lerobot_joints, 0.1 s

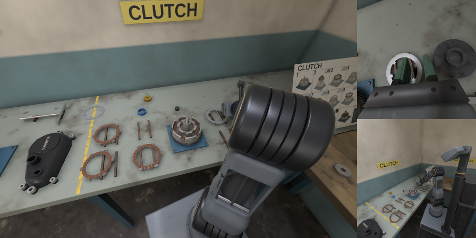R joints 50 2 130 86 27 72, 410 -285 53, 76 -21 -62, -27 -96 -1, 30. Torso joints 292. Base. Head -23 46. Camera 14 135 521, 64 -28 -72, -39 -92 0
{"j1.pos": 49.9, "j2.pos": 2.0, "j3.pos": 130.0, "j4.pos": 86.2, "j5.pos": 26.7, "j6.pos": 71.6, "grip.pos": 32, "t1.pos": 291.6, "forward.pos": 0.0, "left.pos": 0.0, "turn_left.pos": 0.0, "pan.pos": -23.2, "tilt.pos": 45.8}

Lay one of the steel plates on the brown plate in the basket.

{"j1.pos": 50.0, "j2.pos": 2.4, "j3.pos": 130.1, "j4.pos": 87.3, "j5.pos": 26.7, "j6.pos": 70.4, "grip.pos": 32, "t1.pos": 291.6, "forward.pos": 0.0, "left.pos": 0.0, "turn_left.pos": 0.0, "pan.pos": -23.2, "tilt.pos": 45.8}
